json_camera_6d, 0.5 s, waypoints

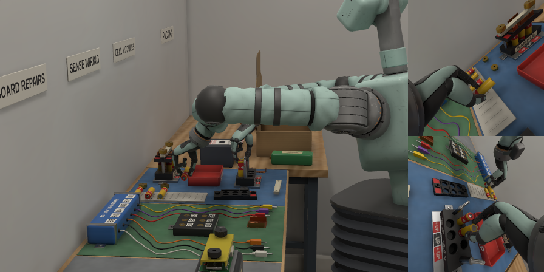R 117 72 2109, 4 97 23, -84 16 -53, 11, tips 13 23 104, 13 56 105, 6 38 53. L -54 107 1977, 6 93 37, 98 0 -18, 6, tips 13 -26 104, 13 -52 105, 6 -37 55. Base. Camera 588, -2 -98 -21
{"right": {"position": [0.117, 0.072, 2.109], "rotation": [0.549, 0.174, -0.818, -0.835, 0.163, -0.526], "gripper": 0.011, "thumb": [0.013, 0.023, 0.104], "index": [0.013, 0.056, 0.105], "middle": [0.006, 0.038, 0.053]}, "left": {"position": [-0.054, 0.107, 1.977], "rotation": [0.166, -0.376, 0.912, 0.984, 0.002, -0.178], "gripper": 0.006, "thumb": [0.013, -0.026, 0.104], "index": [0.013, -0.052, 0.105], "middle": [0.006, -0.037, 0.055]}, "base": [0.000, 0.000, 0.000]}

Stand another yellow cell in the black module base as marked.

{"right": {"position": [0.110, 0.005, 2.085], "rotation": [0.561, 0.064, -0.825, -0.827, -0.005, -0.562], "gripper": 0.019, "thumb": [0.013, 0.017, 0.104], "index": [0.013, 0.061, 0.105], "middle": [0.006, 0.037, 0.062]}, "left": {"position": [0.016, 0.060, 1.995], "rotation": [0.229, -0.689, 0.688, 0.955, 0.021, -0.297], "gripper": 0.000, "thumb": [0.014, -0.038, 0.101], "index": [0.015, -0.041, 0.102], "middle": [0.006, -0.038, 0.053]}, "base": [0.000, 0.000, -0.001]}
